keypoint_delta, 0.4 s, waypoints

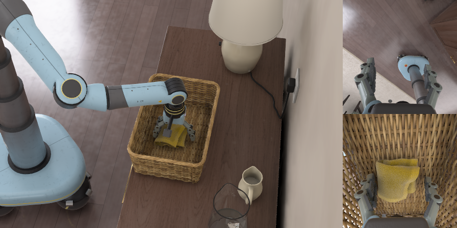R 3 1514 1131, 0 100 0, 98 0 -22, 104. L -399 1450 1951, 0 100 0, 58 0 -81, 104. Camera 2373, 0 78 63, 100 1 0

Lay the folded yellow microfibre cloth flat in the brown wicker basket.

R500473500500501500500500500 L500500500
